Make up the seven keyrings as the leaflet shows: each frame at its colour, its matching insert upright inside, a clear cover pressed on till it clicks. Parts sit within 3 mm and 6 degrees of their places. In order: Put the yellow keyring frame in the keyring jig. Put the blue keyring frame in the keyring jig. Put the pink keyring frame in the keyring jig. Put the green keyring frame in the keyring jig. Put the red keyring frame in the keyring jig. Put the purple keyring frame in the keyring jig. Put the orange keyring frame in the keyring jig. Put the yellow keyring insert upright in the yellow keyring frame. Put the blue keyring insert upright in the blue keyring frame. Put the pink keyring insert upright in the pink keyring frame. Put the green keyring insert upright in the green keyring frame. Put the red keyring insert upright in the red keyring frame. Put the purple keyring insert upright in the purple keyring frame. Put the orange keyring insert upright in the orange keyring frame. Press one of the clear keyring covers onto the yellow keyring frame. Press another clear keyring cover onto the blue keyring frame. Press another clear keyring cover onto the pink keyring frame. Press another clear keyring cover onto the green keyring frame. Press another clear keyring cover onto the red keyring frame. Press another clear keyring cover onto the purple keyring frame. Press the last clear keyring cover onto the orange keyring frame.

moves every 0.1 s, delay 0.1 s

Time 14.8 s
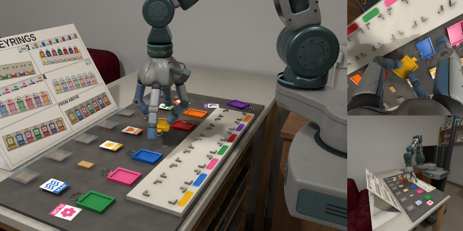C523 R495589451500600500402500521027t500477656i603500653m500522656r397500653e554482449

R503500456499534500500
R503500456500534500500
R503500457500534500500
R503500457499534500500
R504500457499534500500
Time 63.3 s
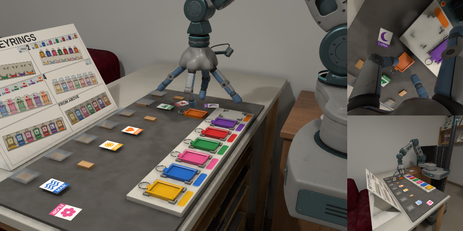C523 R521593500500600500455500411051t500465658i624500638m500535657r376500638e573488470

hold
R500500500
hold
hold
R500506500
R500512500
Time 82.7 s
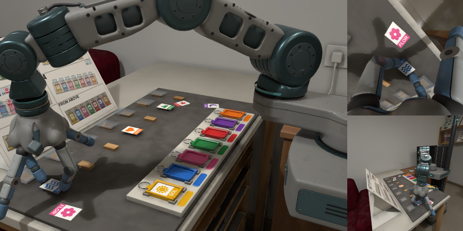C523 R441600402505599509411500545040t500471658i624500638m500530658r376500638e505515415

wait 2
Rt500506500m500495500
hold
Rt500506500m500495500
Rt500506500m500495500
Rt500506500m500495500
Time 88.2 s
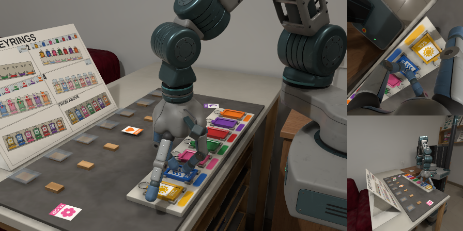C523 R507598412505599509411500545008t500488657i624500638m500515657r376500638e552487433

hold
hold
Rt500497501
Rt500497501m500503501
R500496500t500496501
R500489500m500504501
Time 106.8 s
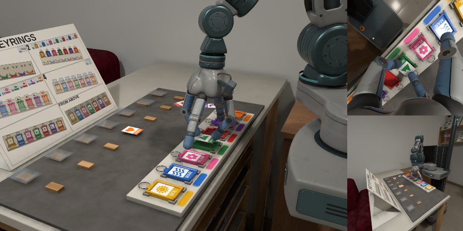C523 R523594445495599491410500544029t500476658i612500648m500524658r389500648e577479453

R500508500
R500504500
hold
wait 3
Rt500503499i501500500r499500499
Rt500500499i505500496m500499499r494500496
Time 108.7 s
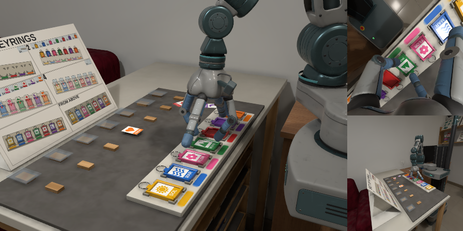C523 R523594445495599491410500544040t500471658i624500638m500529658r376500638e578479453

R492490547500503499500
R491498551501506499500t500501500
R490500553502508499500
R491500553503509499500
R491501552503510499500e488510518
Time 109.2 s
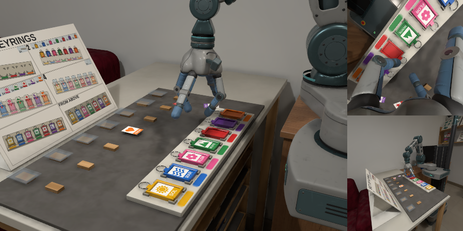C523 R519588470496600492414501551037t500472658i624500638m500528657r376500638e577480459

R491501552502510499500
R491500553502510499500
R490500553503510499500
R490500552503510499500
R491502550502509499500
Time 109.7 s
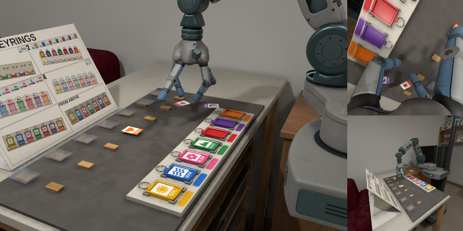C523 R514588495497600495423501564037t500472658i624500638m500528657r376500638e569486470

R491506548502509499500
R492511541503509499500
R494515529503509499500
R496515517502507499500
R497512509501504499500
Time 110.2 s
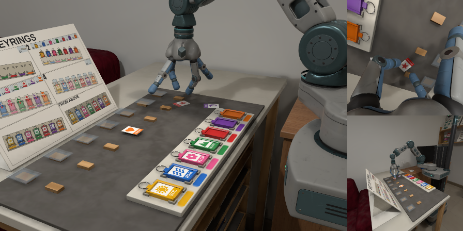C523 R510592521499600499436501577037t500472658i624500638m500528657r376500638e560494481

R499507504501502500500
hold
hold
hold
hold
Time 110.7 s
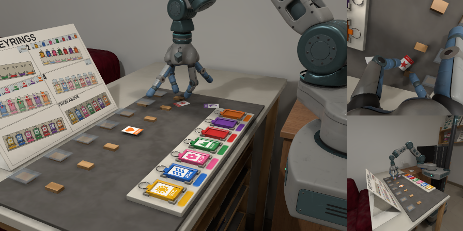C523 R509595524500600500439500580037t500472658i624500638m500528657r376500638e558496483

hold
R500506500t500506500m500495500
R500512500
R500514500500501500500m500495500
R500513500t500503499m500495499
R500510500t500500499m500498500
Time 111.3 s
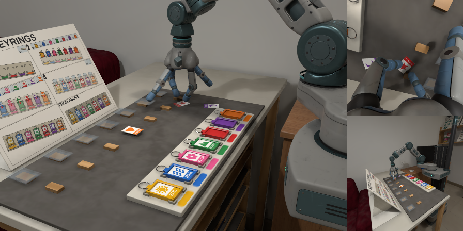C523 R509599524500600500440500580027t500478658i624500638m500524657r376500638e557497484

R500507500t500499500
hold
R500501500
hold
hold
Rt500501500
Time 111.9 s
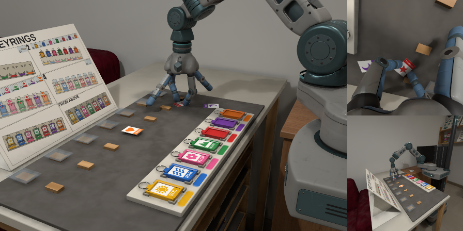C523 R509603524500600500440500580025t500477657i624500638m500522657r376500638e556498484

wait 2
Rt500505500m500495500
hold
Rt500505500m500495500
Rt500505500m500495500
Rt500505500m500495500
Rt500502499m500497499
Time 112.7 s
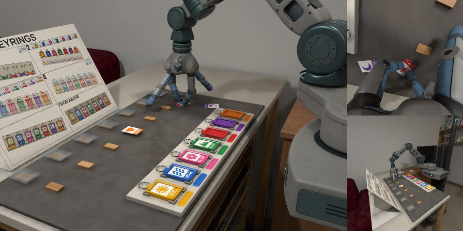C523 R509602524500600500440500580015t500483658i624500638m500517658r376500638e556498484

Rt500504498i498500502m500495497r502500502
Ri496500504r504500504
Rt500504498i495500504r505500504
Ri496500504r504500504
hold
R499498500i495500504r505500504
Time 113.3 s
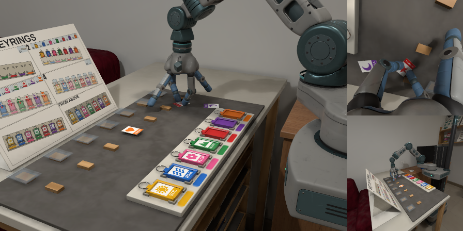C523 R509602524500600500440500580015t500483658i620500642m500517658r380500642e556498484

R499493500i498500502r502500502
R500483499
R501473497
R504471488500499499500
R508476476500496499500
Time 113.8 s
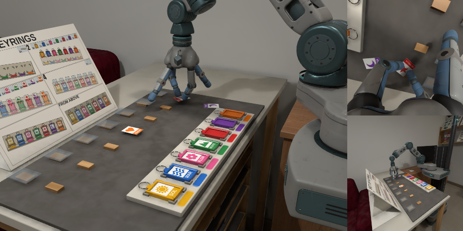C523 R510596523499600500440500580015t500483658i617500645m500517658r383500645e558495482

R512484467500489500500
R514492462500479500500
R514498460500471500500e521489481
R513500459499467499500
R515500459499466499500
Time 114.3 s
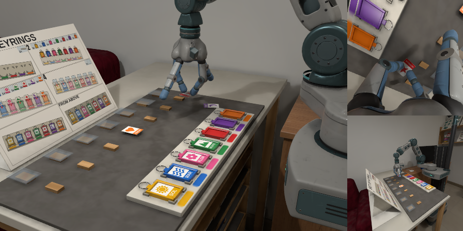C523 R515589506499600501420499560015t500483658i617500645m500517658r383500645e568487471

R514500459499465500500
R513500459499465500500
R514500460500466499500
R514500460500466499500
R513500460499466499500
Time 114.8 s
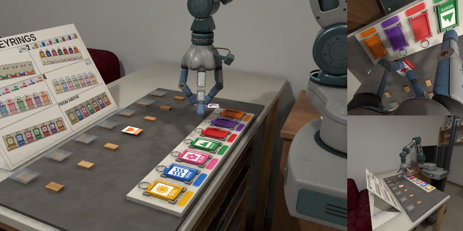C523 R523589485500600501400500500015t500483658i617500645m500517658r383500645e577482462

R513501463499466499500
R511503467499466500500
R509504473499466500500
R507506479499465499500
R505507485500467500500
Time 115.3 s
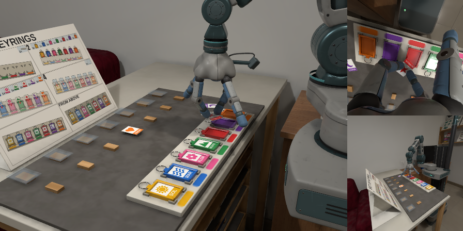C523 R529589467500600500416500446015t500483658i617500645m500517658r383500645e584479456

R503508489500471500500
R503506492500478500500
R502505495499488499500
R501503498
R500501500500500500500
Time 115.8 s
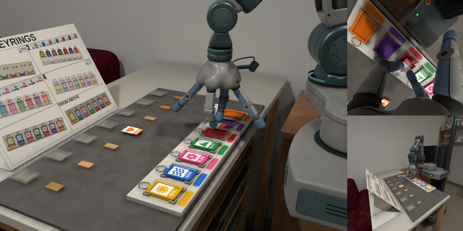C523 R531593460500600500454500411015t500483658i617500645m500517658r383500645e583479455

hold
hold
hold
hold
R500506500
R500511500
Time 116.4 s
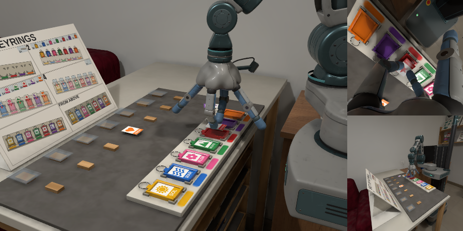C523 R531593460500600500455500411015t500483658i617500645m500517658r383500645e583479455

R500511500
R500508500
hold
R500501500
hold
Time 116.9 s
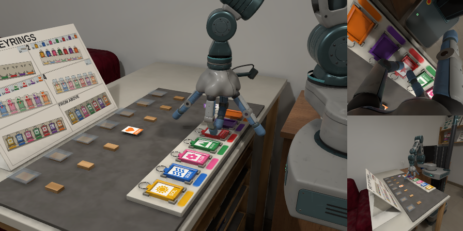C523 R531598460500600500455500411015t500483658i617500645m500517658r383500645e580480455

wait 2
Rt500503498i501500499r499500499
Rt500500499i504500497m500499499r496500497
Rt500496499i506500495m500503499r494500495
Rt500495500m500505500
Ri505500496m500505500r495500496
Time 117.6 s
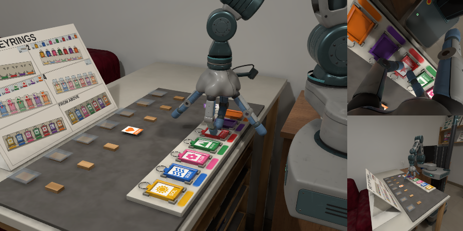C523 R531598460500600500455500411018t500481657i620500641m500518657r380500642e580480455

Rt500496501
R500496500m500504501
R500489501t500497501
R500482510t500499500m500501500
R501479525500499500500t500501500
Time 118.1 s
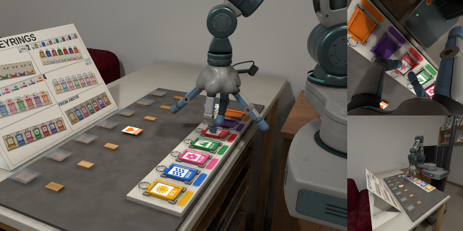C523 R531596460500600500455500411026t500477658i624500638m500523658r376500638e582479455

R502483539500497500500m500499500
R503492548500494500500
R502498552500491500500
R502500554500490500500e495508518
R502500554501490500500e495509520
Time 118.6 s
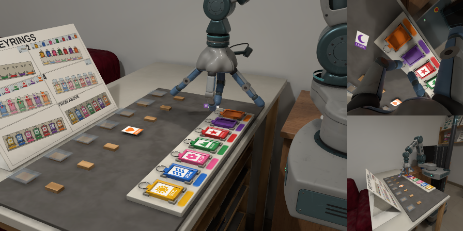C523 R532589483500600499464499407025t500478658i624500638m500522658r376500638e585480459

R503500553501489500500
R502502551501489501500
R502505549501490501500
R502508542501490500500
R501512531501490500500
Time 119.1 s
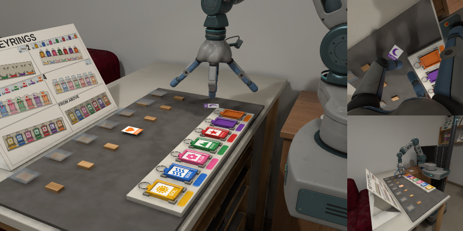C523 R533590508500600499481499402025t500478658i624500638m500522658r376500638e581485471

R500513519501492500500
R500511510501495500500
R500507505501497500500
hold
hold
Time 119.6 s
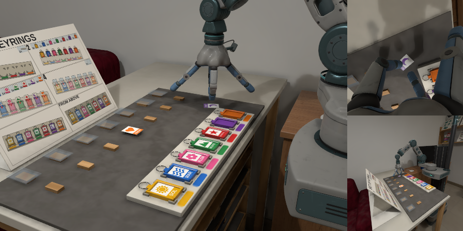C523 R534595519500600500495500400025t500478658i624500638m500522658r376500638e577489478

hold
hold
hold
R500506500
R500511500500501501500
R500514500
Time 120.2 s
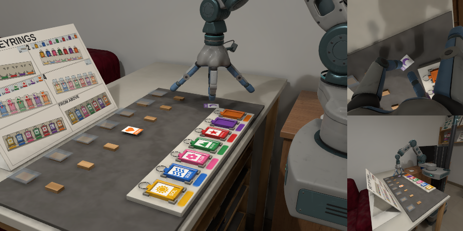C523 R534596519500600500494500400025t500478658i624500638m500522658r376500638e577490478

R501513500500501500500
R500510500
R500507500
R500503500
hold
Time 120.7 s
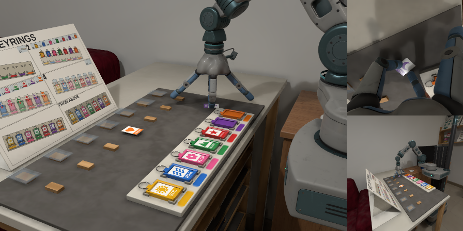C523 R534602519500600500493500400025t500478658i624500638m500522658r376500638e575492480

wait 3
Rt500505500m500495500
hold
Rt500506500m500495500
Rt500506500m500495500
Rt500506500m500495500
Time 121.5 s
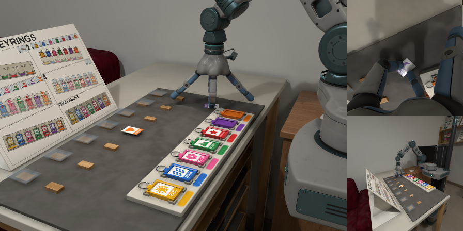C523 R534602519500600500493500400017t500482658i624500638m500518658r376500638e575492480

Rt500503498m500495498
Rt500503497i497500503m500494496r503500503
Ri495500504r504500504
Ri495500504r505500504
Ri496500504r504500503
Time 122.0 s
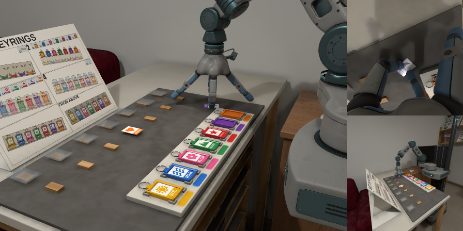C523 R534602519500600500493500400015t500483658i623500639m500517658r377500639e575492480

Ri493500505r503500503
Rr506500504
Ri497500503r506500504
Ri497500502r503500502
R500498500r503500502
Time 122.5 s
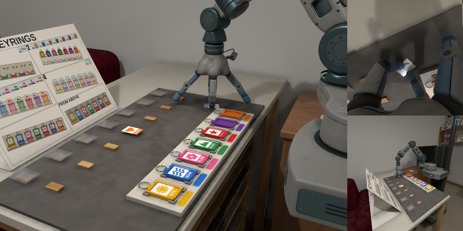C523 R534602519500600500493500400015t500483658i614500647m500518658r386500646e575492480

R500496500i499500500
R500494500i499500500
R500492500
R500490500
R500488499
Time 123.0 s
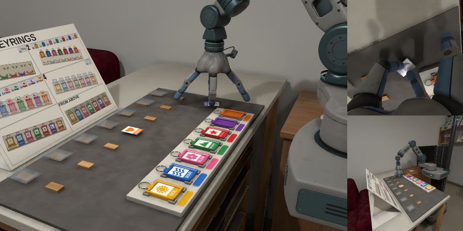C523 R534600519500600500493500400015t500483658i611500648m500518658r388500648e576491480

R500487498
R501486495500501500500
R501485492500504500500
R501487489500510500500
R501490485500517500500
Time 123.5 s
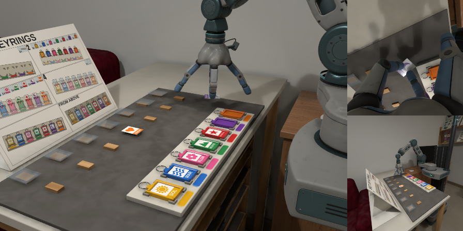C523 R534593517500600500490500400015t500483658i611500648m500518658r389500648e579488476

R502493483500524500500
R502496482499530500500
R502499482499533500500
R502500482499534499500
R502500481500534499500e506497491
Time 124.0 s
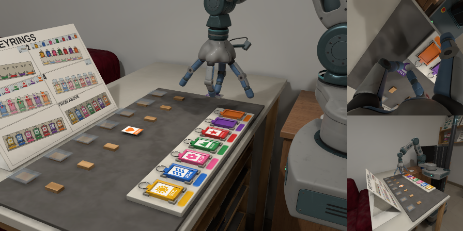C523 R535590508499600500447500415015t500483658i611500648m500518658r389500648e581484470

R502500481500534500500e507497491
R503499482500534500500
R502500482499534500500
R502500481499534500500
R503500481499534500500
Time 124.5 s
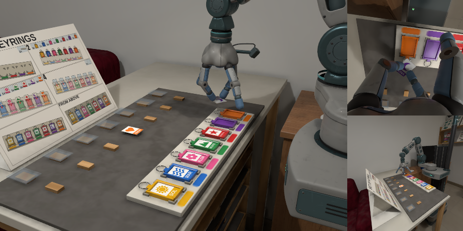C523 R536590498500600501407500463015t500483658i611500648m500518658r389500648e584481465

R502500482500534500500
R502500483500535500500
R502500483499535500500
R502501484499534500500
R501501486500534500500
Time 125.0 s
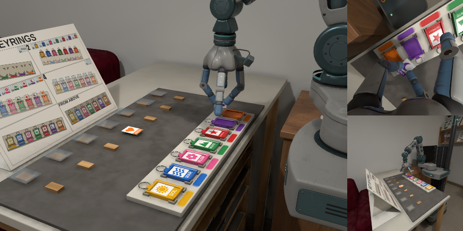C523 R537590489500600501403500526015t500483658i611500648m500518658r389500648e586479461

R501501488500534500500
R502501489499534500500
R502502490499534500500
R501502490499534500500
R500502491500534500500e502501499
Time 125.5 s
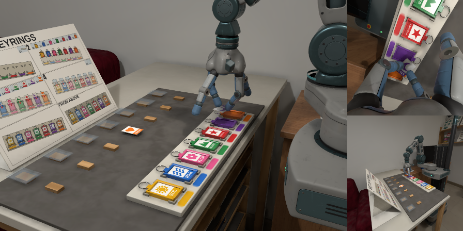C523 R538591482500600500437500578015t500483658i611500648m500518658r389500648e587478458

R501503493500534500500e503502501
R501503494500534500500e502501501
R500502495500534500500e501501500
R501502495500534500500e501501500
R501502496499532500500e501500500
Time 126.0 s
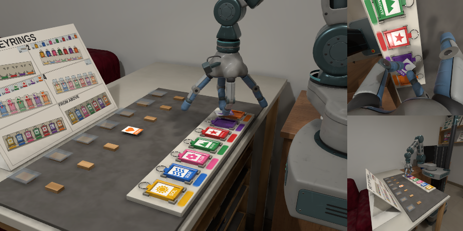C523 R538592478500600500496500600015t500483658i611500648m500518658r389500648e588479457

R501502497499529500500e499500500
R500502497500523500500
R500502497500515500500
R500502498500508500500
hold
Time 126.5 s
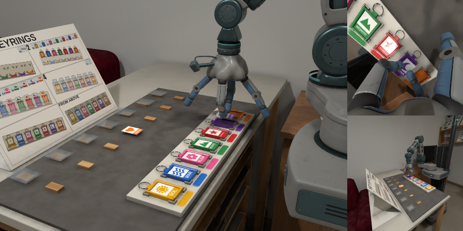C523 R539593477500600500540500592015t500483658i611500648m500518658r389500648e588479457

hold
R500500500500500500500
hold
R500500500
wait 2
R500506500500501500500
R500511500e495503505
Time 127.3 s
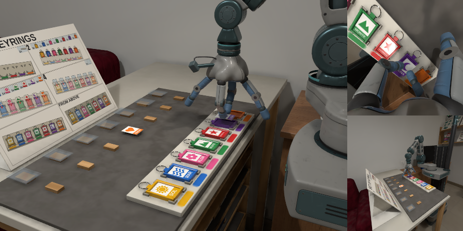C523 R539593476500600500544500590015t500483658i611500648m500518658r389500648e587479457

R500511500501501500500
R500507500
R500504500
hold
hold
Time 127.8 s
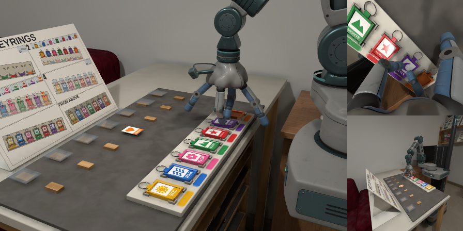C523 R539598476500600500545499589015t500484657i611500648m500518658r389500648e585480459

hold
hold
R500499500500499500500
R499499500500497500500
hold
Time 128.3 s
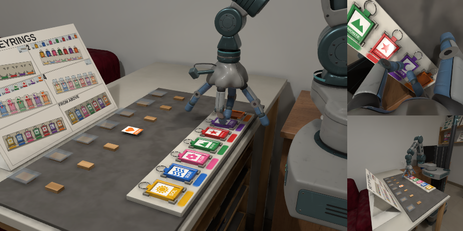C523 R539598476500600500545500589015t500484658i611500648m500518658r389500648e585480459

R500501500
hold
hold
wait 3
Rt500502499i502500499m500496498r499500499
Rt500496500i505500497m500502499r494500496
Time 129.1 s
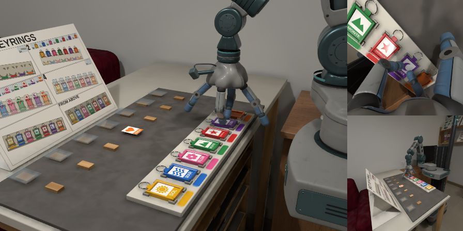C523 R539598476500600500543500590015t500484658i611500648m500518658r389500648e585480459

Rt500490500i508500494m500509500r490500492
Rt500488500i510500493m500511500r490500492
Rt500488501i509500493m500511501r492500493
Rt500492500
Rt500498500
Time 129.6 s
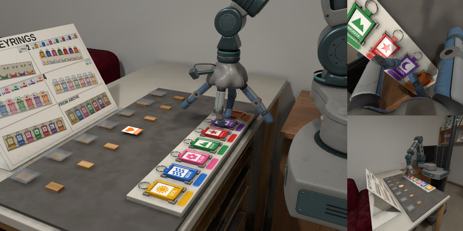C523 R539598476500600500543500590038t500471658i623500639m500528657r378500639e585480459

Rt500501500
R500497500
R500491500
R494484499
R485478498
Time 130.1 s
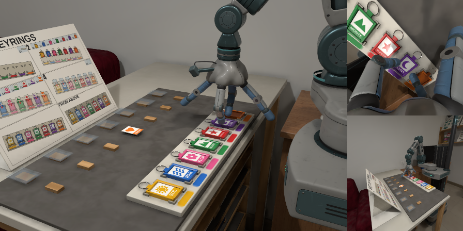C523 R539595476500600500543500590040t500471657i624500638m500529658r376500638e586480458

R473480497500496500500
R463489495500489501500
R457497494500481501500
R455500494500474501500
R455500495500470502500
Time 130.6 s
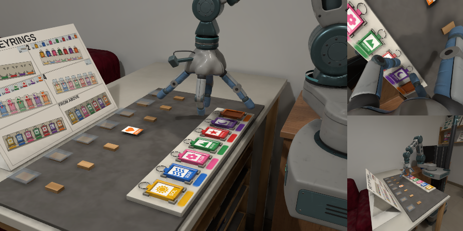C523 R521589474499600500524500597040t500471657i624500638m500530658r376500638e579480458

R455500495500468503500
R456500494500468503500
R456500494500469503500
R455500495500469503500
R455500495499469503500
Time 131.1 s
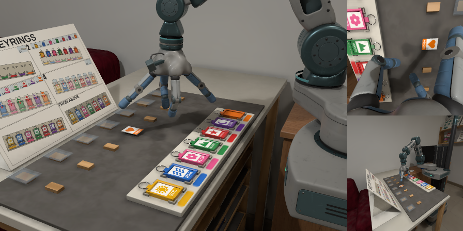C523 R500589471496600498472500596040t500471657i624500638m500530658r376500638e561484459

R458503495499468503500
R464506496499468502500e472518505
R471509496498469502500
R480511498498471502500
R487511499499477502500
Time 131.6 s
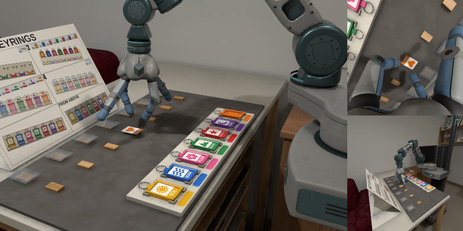C523 R478592469495600492420501560040t500471657i624500638m500530658r376500638e545493461

R493508499499487501500
R497505499500495501500
R498502500
hold
hold
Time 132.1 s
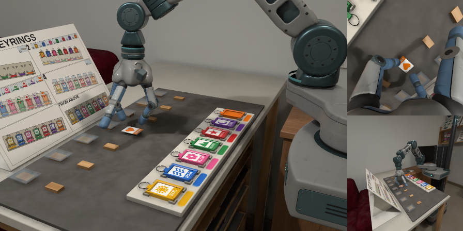C523 R475595468495599491411500545040t500471657i624500638m500530658r376500638e541496462

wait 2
R500507500
R499514501
R499515501
R499510500
R500505500
